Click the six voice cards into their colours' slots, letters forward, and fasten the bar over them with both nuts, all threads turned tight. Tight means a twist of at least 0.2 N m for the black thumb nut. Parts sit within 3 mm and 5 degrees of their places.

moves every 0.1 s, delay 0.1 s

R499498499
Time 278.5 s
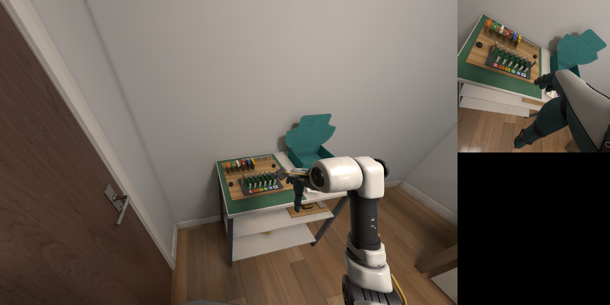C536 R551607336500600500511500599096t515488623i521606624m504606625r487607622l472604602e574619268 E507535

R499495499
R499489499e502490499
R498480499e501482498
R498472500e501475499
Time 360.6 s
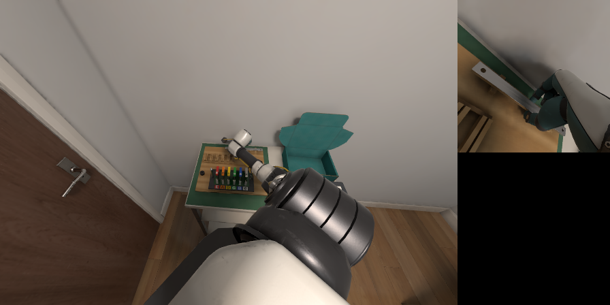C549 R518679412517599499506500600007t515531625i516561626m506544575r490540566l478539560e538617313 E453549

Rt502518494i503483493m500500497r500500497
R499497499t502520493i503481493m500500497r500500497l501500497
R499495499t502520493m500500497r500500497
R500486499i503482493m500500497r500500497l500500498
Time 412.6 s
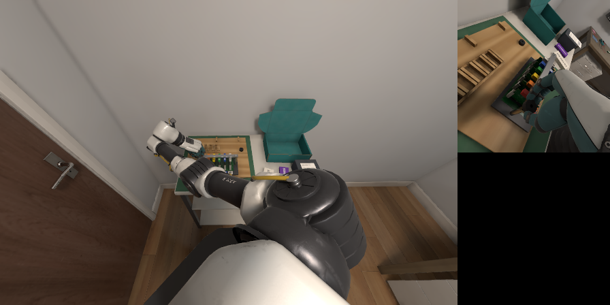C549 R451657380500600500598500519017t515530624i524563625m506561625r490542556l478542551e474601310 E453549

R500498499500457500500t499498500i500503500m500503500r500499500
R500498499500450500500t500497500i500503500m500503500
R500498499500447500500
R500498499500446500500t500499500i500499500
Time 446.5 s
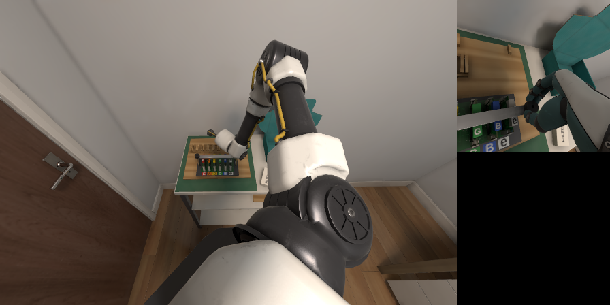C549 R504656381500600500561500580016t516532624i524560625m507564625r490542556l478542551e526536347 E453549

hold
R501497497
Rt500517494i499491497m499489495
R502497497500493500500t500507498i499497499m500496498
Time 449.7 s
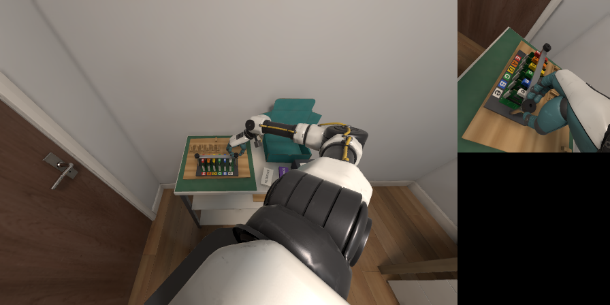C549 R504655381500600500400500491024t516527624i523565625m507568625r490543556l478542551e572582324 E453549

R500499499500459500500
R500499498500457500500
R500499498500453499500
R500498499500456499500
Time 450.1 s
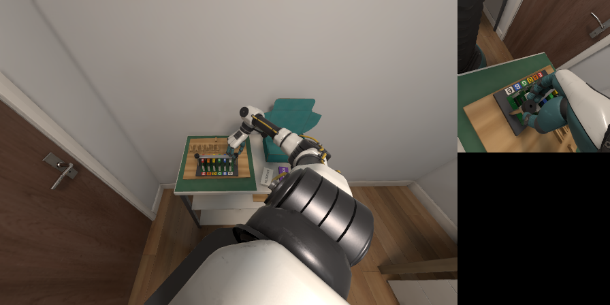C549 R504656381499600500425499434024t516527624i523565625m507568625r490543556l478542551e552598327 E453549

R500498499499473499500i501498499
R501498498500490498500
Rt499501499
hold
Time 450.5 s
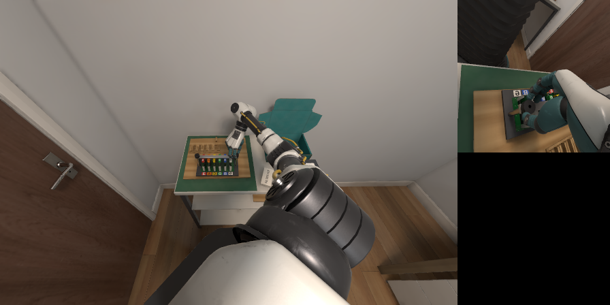C549 R504655380500600500444500417024t517526624i524563624m507568625r490543556l478542551e542600329 E453549

Rt499502499i499500500
Ri499501500
R500499499
R500500499
hold
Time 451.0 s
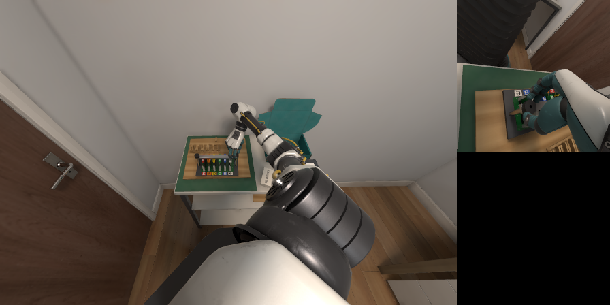C549 R504656381500600500443500418024t516527623i523564624m507568625r490543556l478542551e542600329 E453549

hold
R500498498500501500500t499498501i500501501m499498500r500498505l501498504
R501498497500503500500t499497501i500498501m499495500r500497510l501497509
R501498497500508500500m500495500
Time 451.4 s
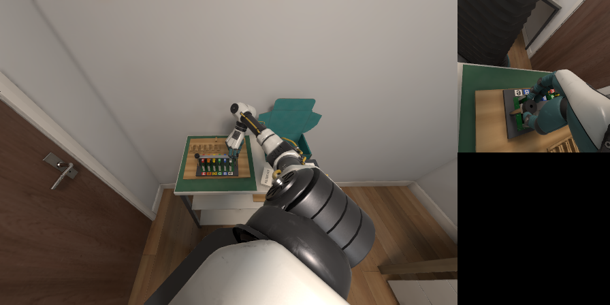C549 R504656381500600500443500418024t516527624i523565625m507567625r490542557l478541552e542600329 E453549

R501498498500514500500i500495500m500495500
R500498499501527500500i500495500m500499500l500500501
R501499499501540500500i500495500
R502498499501544500500t500507499i500497499m500496498l500500499
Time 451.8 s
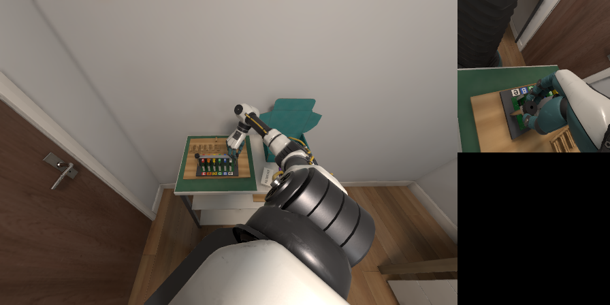C549 R504656380501600500421501439023t515525624i524561626m506564626r490540566l479539560e557596326 E453549

R501498500500543500500t501516496i499493497m500490496r500501498l501500498
R500499501500541500500t502524492i498489495m499486494r500500497l501500497
R500498501501533501500t502522492i497489495m499484493r500500497
R500498501501525500500t502521493i497488496m499483493r500500497l501500497
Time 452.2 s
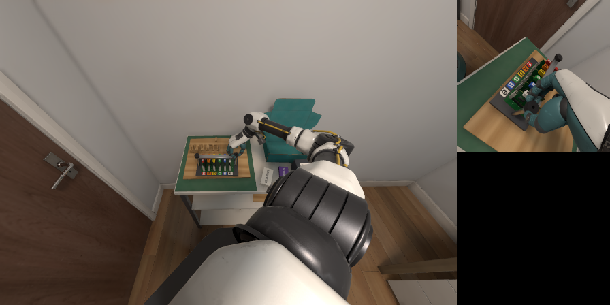C549 R504656380501600499400501494016t515531623i524559625m506565626r490540563l479539557e574579324 E453549

R500498501501522500500r500500497
R501498502501522500500r500500497l501501498
R502498502501521499500t501522492m499482493r500500497l500500498
R502498502501519499500
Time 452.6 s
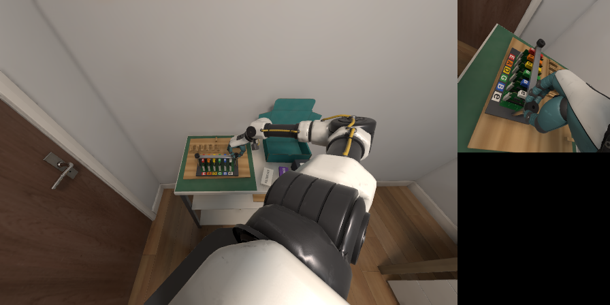C549 R504656380500600499403500526015t516532623i524559625m506564626r490540560l479539554e577565327 E453549

R500499501501515500500i497486495r500501498l500500498e497479507
R500499500500513500500e500494501
R501499501500513500500e502499499
R502499501501514499500i498488495r499501499l500501499e502500499
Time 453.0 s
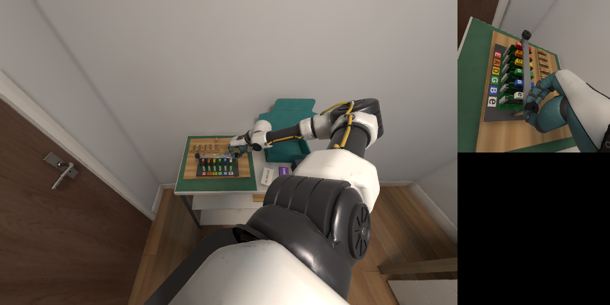C549 R504656380500600499411500546015t516531624i524558625m505563626r490541558l479539552e576561328 E453549

R501499500501514499500e503504496
R502499500501513499500
R502498500500513500500t500522492i497489496r500501499l500501499
R503498500500520500500e511533479
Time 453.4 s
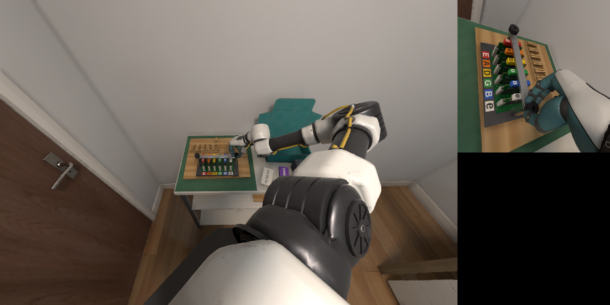C549 R504656380500600500420500560014t516531624i524557625m505563626r490541557l478540552e578563326 E453549

R503498500501531499500
R503499500501540499500
R503499500501545499500t499522492i497487495m501480491r500501499l500501500
R503499500500547499500
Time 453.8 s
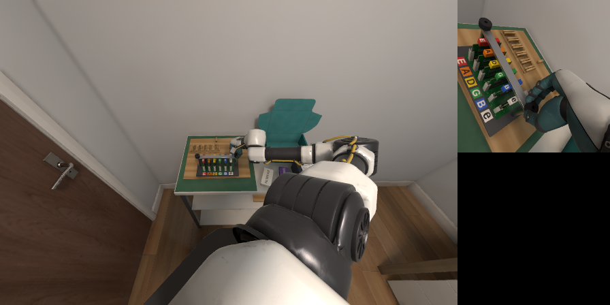C549 R504656380499600500458500591015t516532624i524558625m505564627r490542556l478541551e578594309 E453549

R503499500500550498500
R503499499500553498500t500523492m497481492
R503499498499555498500
R503499497499556499500
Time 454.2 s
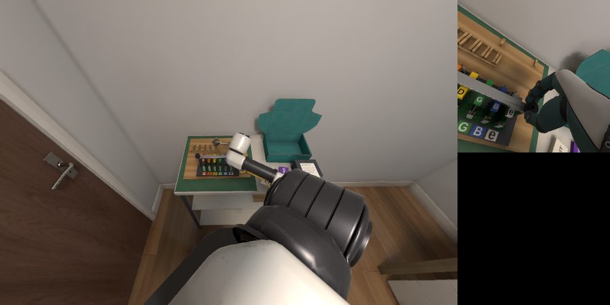C549 R504656381499600500528500596015t515531624i524557625m507564627r490543556l478542551e551621300 E453549

R503499496499556499500i498489496m499481491
R503499495499555499500
R502498495499541498500
R500498495499521498500
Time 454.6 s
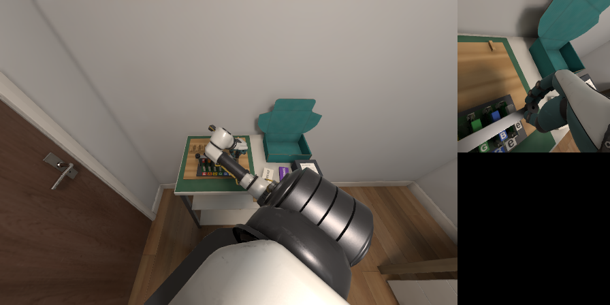C549 R505656381499600500587501549014t514530624i525556625m507563627r490543556l478542551e528624304 E453549

R500498495t502525491i497491496m498481491
hold
R500498498500500500500
hold
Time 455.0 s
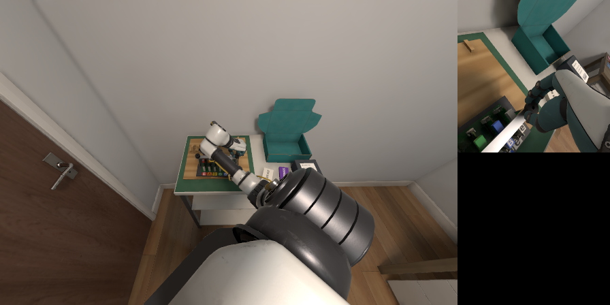C549 R505656380500600500592500539014t514530624i524556625m507563627r490543556l478542551e526624305 E453549

hold
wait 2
R500498499
hold
hold
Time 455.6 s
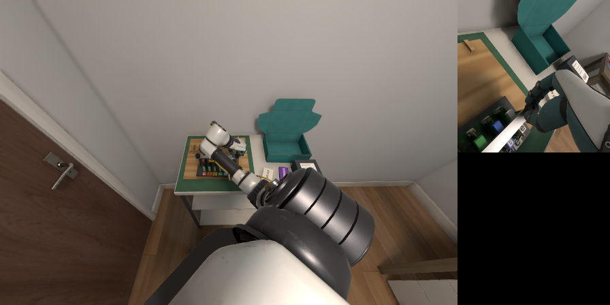C549 R505656381500600500592500539014t514530624i524555625m507563627r490543556l478542551e526624305 E453549

Rt504525491i498492497m499480490
R500498498500498500500t502517495i498495498m499487494
R499498497500490500500t500504499i500499500m499497499
R499499497500479500500t499499500i500501500m499501500
R500499497500464500500t499497500i500503500m500503500
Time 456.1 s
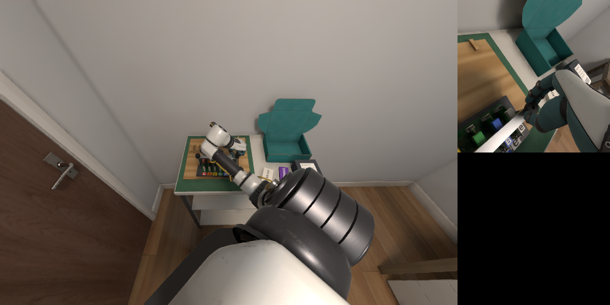C549 R505656381500600500585500553017t514529624i525557625m506565627r490543556l478542551e530624303 E453549

R500499498500452500500t499494500i500508500m500506500r500499501l500500501
R501498498500446500500t500495500i500510500m500504499r500498504l501498503
R501498499500446500500i499507500m500501499l501498506
R499498499500447501500t501502500r500499506l500499503
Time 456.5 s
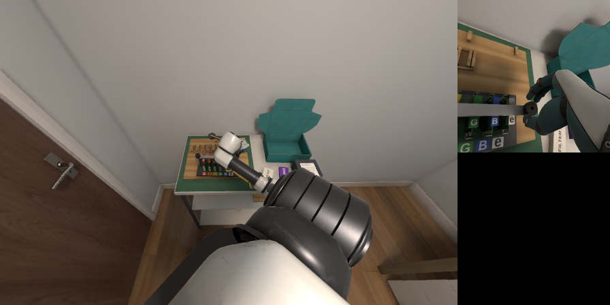C549 R505656381501600500528500596030t514523624i524567625m506569626r490541559l478540554e555619300 E453549

R498499499500448501500m500498499r500499505l501498503
R498498498500450501500r500499504l501499503
R497498498499452501500t500503500r500500502l501499503
R497498499499455501500r500500502
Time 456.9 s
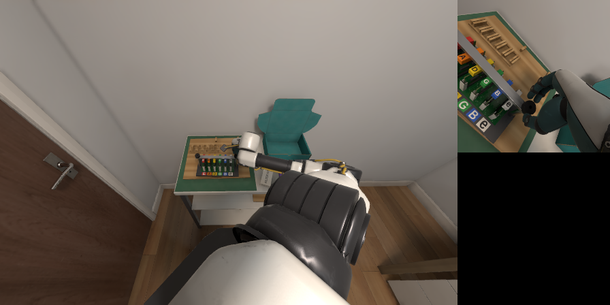C549 R504656380501600500457500590027t515526624i524568625m506567625r490540564l479539558e579589312 E453549

R498499500500459501500t500501500l500500501
R498499500500462500500
R498498500499472500500l500500501e487458526
R498497501499482501500e489475517
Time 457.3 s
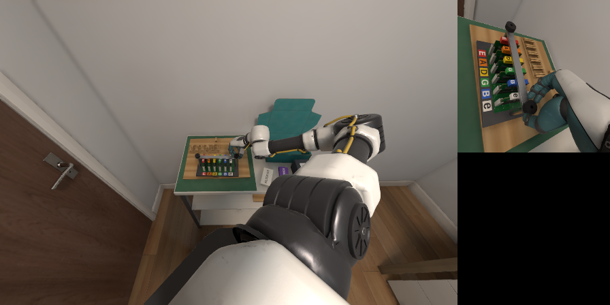C549 R504656380501600500417501556027t515526625i524568625m506567625r490540566l479539559e578564325 E453549

R500498501500487500500e492485510
R501498501501489500500e497498503
R500498500501489500500e501508498
R499498498500488500500
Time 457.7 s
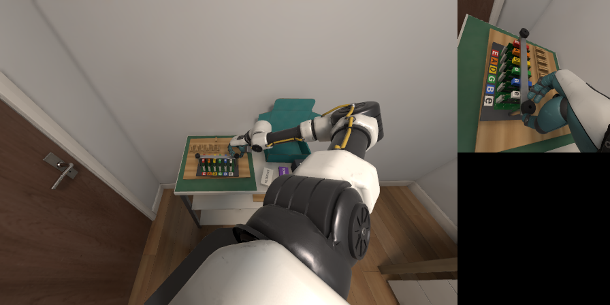C549 R504656381500600500409500541028t516525625i524568625m506567625r490540566l479539560e576563327 E453549

R499498497500487499500t498502499
R499498498500487499500
R499498498500486500500t498503499
R499498499499478500500
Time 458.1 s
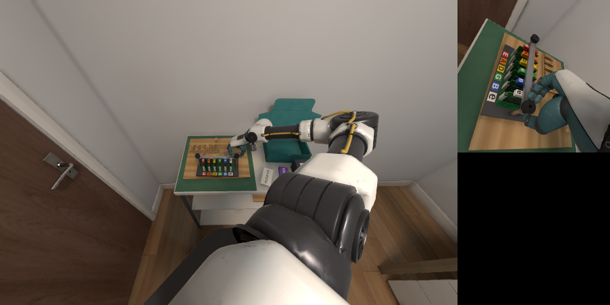C549 R504656380500600500403500523027t515526624i524568625m506567625r490540566l479539560e576569325 E453549

R499498499500471500500
R498498498500467500500t501500500
R499498499500464499500
R499499499500460499500
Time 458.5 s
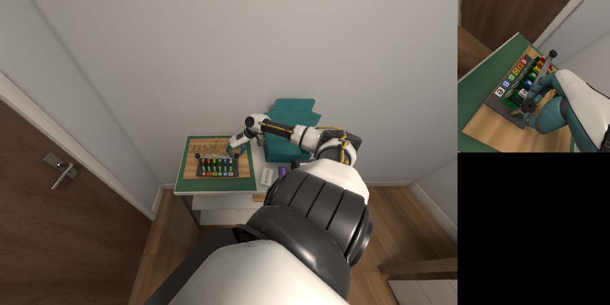C549 R504656380500600500403500477026t515527624i524568625m506567625r490540566l479539560e568586324 E453549

R499499499500458500500
R500499499500454499500
R500499499500455499500t500500501
R499498498499471499500
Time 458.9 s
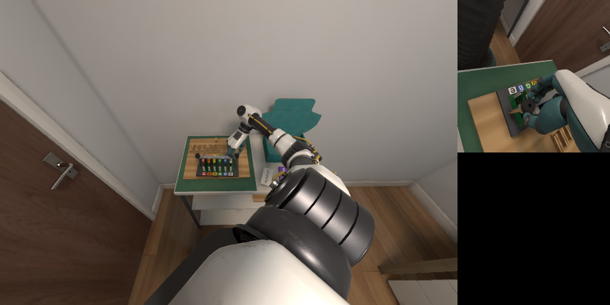C549 R504656380499600500435499424026t515527624i524568625m506567625r490540566l479539560e547599328 E453549

hold
hold
R503499499501500499500
hold
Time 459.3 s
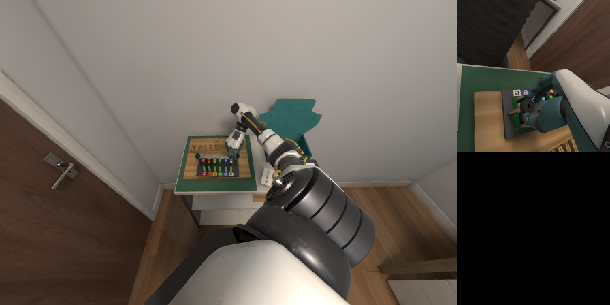C549 R504656380499600499443499418026t515526625i524568625m506567625r490540566l479539560e543600329 E453549

hold
R501499497500501499500t500507499i500496500m500495500
R503499496500503499500
R503499496501508500500t500503500i500495500m500495500
